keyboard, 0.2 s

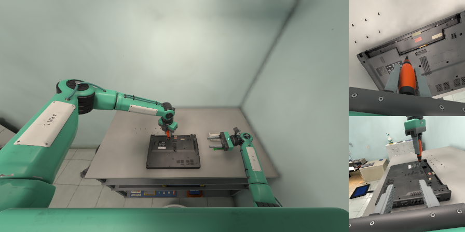R 227 644 391, -99 12 -1, -1 0 100, 50. L -40 636 452, 0 100 0, 85 0 -52, 26. Base. Head 0 46. Camera 762, 0 72 69, 100 0 0

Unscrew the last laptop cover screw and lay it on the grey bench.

L> q26 x26
